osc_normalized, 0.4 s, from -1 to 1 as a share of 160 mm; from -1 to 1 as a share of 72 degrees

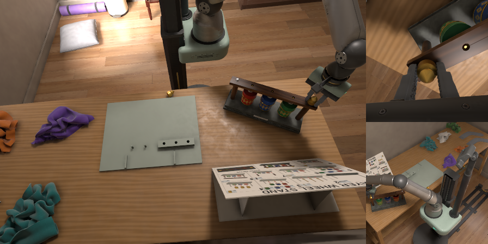R 366 -458 167, 1 0 -100, -61 79 0, 27. Base. Camera -89 -856 833, -3 47 -88, 100 -6 -6

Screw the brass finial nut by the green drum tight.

[0.003, 0.000, -0.001, 0.001, 0.001, -0.631, 0.74, 0.000, 0.000, 0.000]
